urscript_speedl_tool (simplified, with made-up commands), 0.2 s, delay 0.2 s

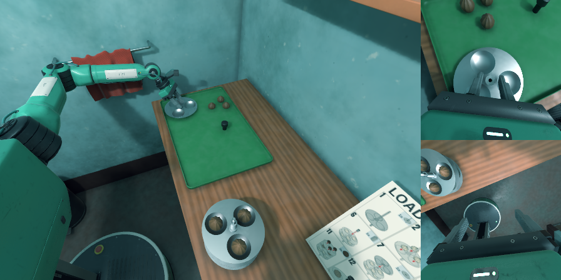R -62 404 -32, 0 100 0, 16 0 -99, 110. L -183 666 859, 51 85 -10, -18 -1 -98, 36. Base. Camera 706, -3 74 67, 100 4 0

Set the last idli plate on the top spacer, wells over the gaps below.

right: speedl(in_tool([0.000, 0.000, 0.000, 0.00, 0.00, 0.00]), a=5)
right: rq_move(0)
left: speedl(in_tool([-0.003, 0.003, -0.002, 0.02, 0.02, 0.01]), a=5)
left: rq_move(220)
set_base([0.000, 0.000, 0.00])
